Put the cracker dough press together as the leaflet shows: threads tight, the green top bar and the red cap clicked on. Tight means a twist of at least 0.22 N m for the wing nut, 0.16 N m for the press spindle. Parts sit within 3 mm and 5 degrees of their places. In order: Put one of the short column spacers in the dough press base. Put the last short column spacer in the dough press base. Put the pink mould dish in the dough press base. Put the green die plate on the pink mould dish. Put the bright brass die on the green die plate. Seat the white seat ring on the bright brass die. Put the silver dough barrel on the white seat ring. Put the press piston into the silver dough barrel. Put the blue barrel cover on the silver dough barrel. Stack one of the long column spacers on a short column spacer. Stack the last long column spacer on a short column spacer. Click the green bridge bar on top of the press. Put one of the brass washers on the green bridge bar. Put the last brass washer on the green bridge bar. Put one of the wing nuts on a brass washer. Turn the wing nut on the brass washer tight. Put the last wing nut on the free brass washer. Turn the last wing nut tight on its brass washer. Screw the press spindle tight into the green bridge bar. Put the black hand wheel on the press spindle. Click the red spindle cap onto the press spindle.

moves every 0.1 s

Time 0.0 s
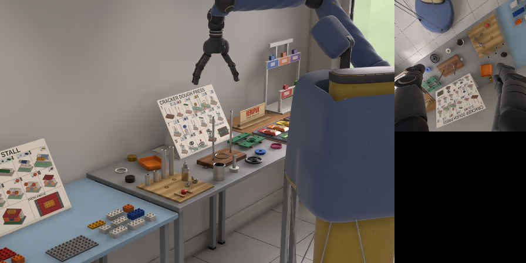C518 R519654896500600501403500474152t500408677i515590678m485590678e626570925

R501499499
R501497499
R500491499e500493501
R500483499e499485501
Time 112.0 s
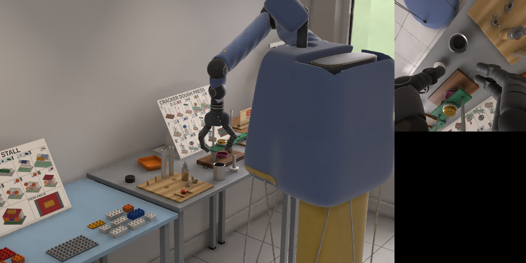C518 R521734896500600502400500499064t500456671i515542672m485543672e584599966

R507512463499493500500
R506507475499496499500
R503503488
hold
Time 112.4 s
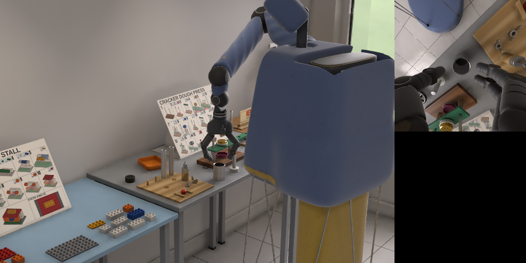C518 R523738885500600501400500492064t500456671i515542672m485543672e575603964

R500499498
hold
hold
R500499499
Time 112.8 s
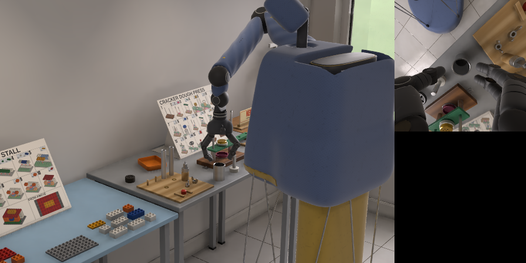C518 R523738885500600500400500492064t500456671i515542672m485543672e575603964

R500504499
R499514500
R498521500500499501500e496517502
R498524500
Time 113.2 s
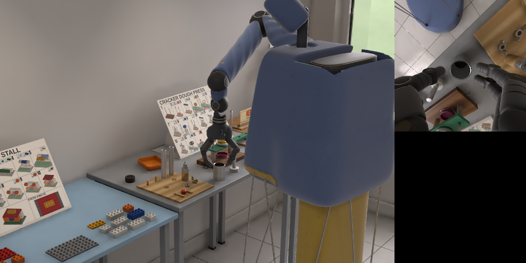C518 R523744885500600500400500491064t500456671i515542672m485543672e574607964

R499522499t500504495i500495493m500495493
R500518499t500506492
R500511499i500495492m500496492
R500504499t500502495i500496493m500496493
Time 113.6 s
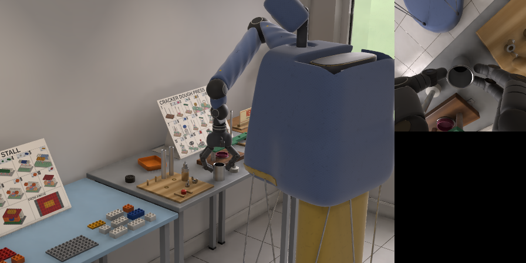C518 R522753885500600500400500491052t500462663i515536663m485537664e572614965

Ri500496496m500496495
Rt500501498i500496498m500495497
Rt500502497i500495499m500496499
Rt500503498i500495500m500495500
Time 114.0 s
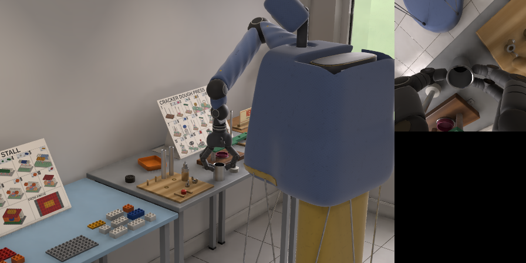C518 R522753885499600500400500491046t500463660i515532660m485532660e572615965

Ri500500499m500495500
Rt500501501i500499499m500499499
Rt500505500i500496498m500498498
R500494499t500508499i500493498m500495498
R500484499t500509498i500493498m500494498
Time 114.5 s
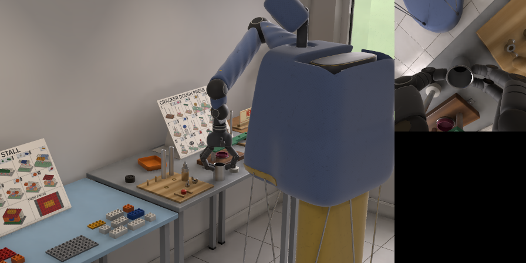C518 R522753885500600500400500491044t500464660i515531660m485531660e572614965

R503472504500501500500t500509496i500493498m500493498e515477502
R507462513500502500500i500493498e528469505
R514458522500503500500e543470509
R520461532500504500500e556472512
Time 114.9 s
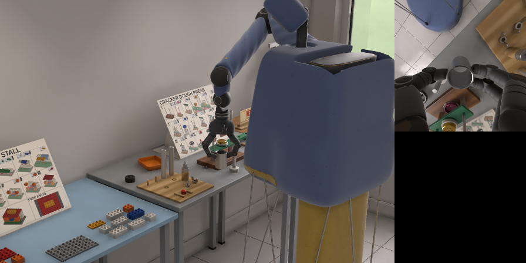C518 R526738891499600500400499494042t500465660i515531660m485530660e584602967

R523467537500505499500e561478513
R524472538500505499500e561484511
R525478539500505499500e561489509
R525482542500505499500e563494508
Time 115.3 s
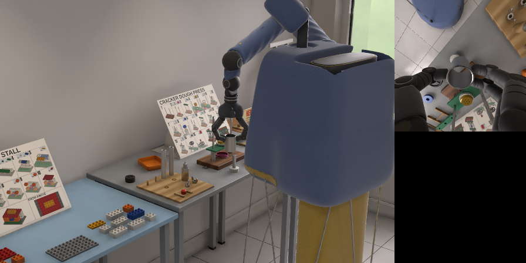C518 R537726909499600500400499502042t500465660i515531660m485530660e611594972

R522486545501505500500e560499506
R517489547501505500500e553503504
R505492546501505499500e534502502
R490494541e511500500
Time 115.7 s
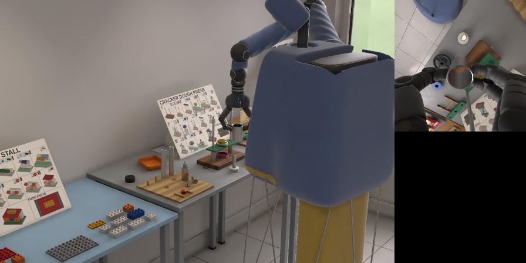C518 R544721927499600500400499508042t500465660i515531660m485530660e633594974

R475495536501502499500e494500500
R467497530501500500500e483501500
R469499523e480501500
R477499516501499500500e483502500
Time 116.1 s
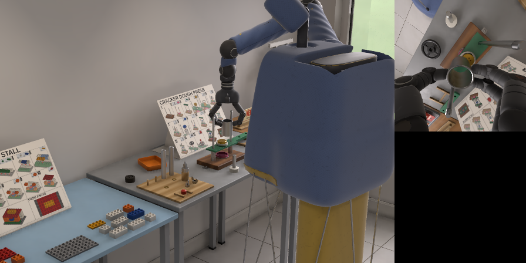C518 R533721943500600500401500510042t500465660i515531660m485530660e627593974

R486499509e490503500
R494499502501499501500e497502500
hold
hold
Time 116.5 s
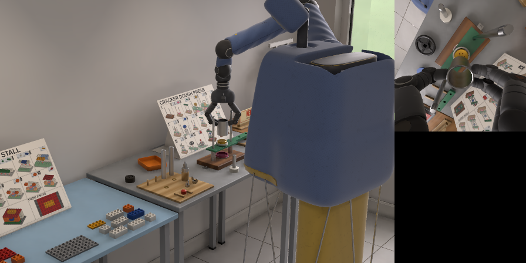C518 R528721947500600500400500509042t500465660i515530660m485530660e625593973

hold
R499498499
hold
R500499497
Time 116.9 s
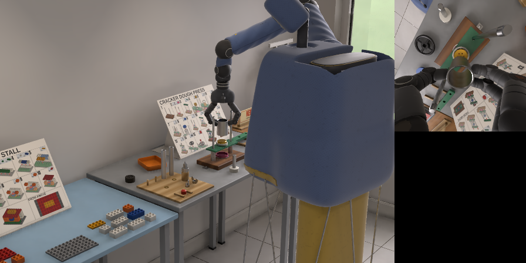C518 R528721946499600500400499509042t500465660i515530660m485530660e624593973

R500500494
R499501493
R499501494
R499501495
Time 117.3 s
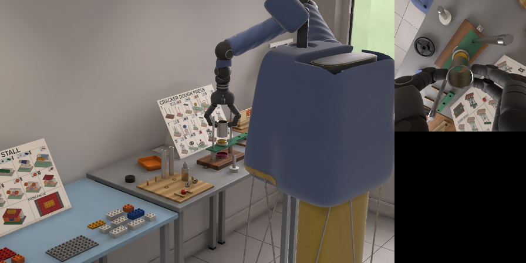C518 R528722945499600500400499509042t500465660i515530660m485530660e623594974

R499501495
R499501495
R499501495
R499502495
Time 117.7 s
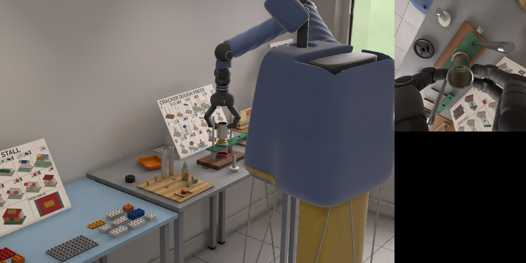C518 R527724943499600500400499509042t500465660i515530660m485530660e622595974

R499502495
R500502496
R500501497
R500502497
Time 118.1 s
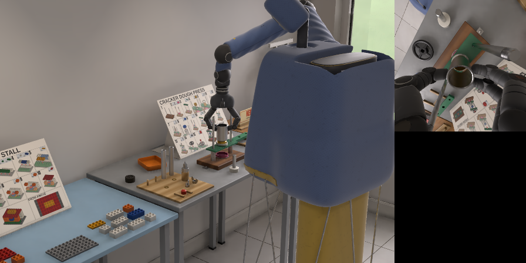C518 R527726942499600500400499509042t500465660i515530660m485530660e621596974

R499502498
R500503498
R500503498
R500503498
